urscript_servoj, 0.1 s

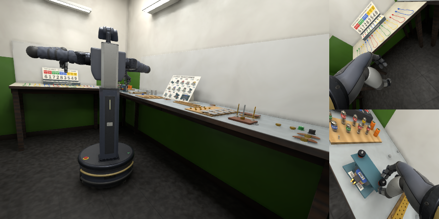R joints 84 48 -88 105 49 -96 100, 575 -273 927, 1 -1 -100, 71 -71 1, 32, tips 15 23 124, 24 70 125, 6 70 126, -10 41 65, -21 39 59. L joints 105 90 -91 125 72 -75 45, 452 394 1026, 0 0 -100, -99 -14 0, 42, tips 15 -18 125, 24 -75 125, 6 -76 125, -10 -40 66, -21 -39 59. Torso joints 653. Base. Camera -1510 121 1025, 89 -42 -19, -41 -91 8
servoj([1.4665, 0.8446, -1.5349, 1.8397, 0.8467, -1.6779, 1.7513]) # right
rq_move(170) # right
set_thumb([0.015, 0.023, 0.124]) # right
set_index([0.024, 0.070, 0.125]) # right
set_middle([0.006, 0.070, 0.126]) # right
set_ring([-0.010, 0.041, 0.065]) # right
set_little([-0.021, 0.039, 0.059]) # right
servoj([1.8307, 1.5726, -1.5851, 2.1837, 1.2649, -1.3037, 0.7863]) # left
rq_move(143) # left
set_thumb([0.015, -0.018, 0.125]) # left
set_index([0.024, -0.075, 0.125]) # left
set_middle([0.006, -0.076, 0.125]) # left
set_ring([-0.010, -0.040, 0.066]) # left
set_little([-0.021, -0.039, 0.059]) # left
set_torso([0.653])
set_base([0.000, 0.000, 0.0000])

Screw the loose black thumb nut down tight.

servoj([1.4699, 0.9657, -1.5428, 1.9114, 0.8499, -1.4079, 1.4123]) # right
rq_move(189) # right
set_thumb([0.015, 0.029, 0.124]) # right
set_index([0.024, 0.064, 0.125]) # right
set_middle([0.006, 0.065, 0.126]) # right
set_little([-0.021, 0.039, 0.060]) # right
servoj([1.8292, 1.5723, -1.5865, 2.1804, 1.2645, -1.3009, 0.7841]) # left
set_thumb([0.016, -0.018, 0.125]) # left
set_little([-0.021, -0.039, 0.060]) # left
set_base([0.000, 0.000, -0.0004])
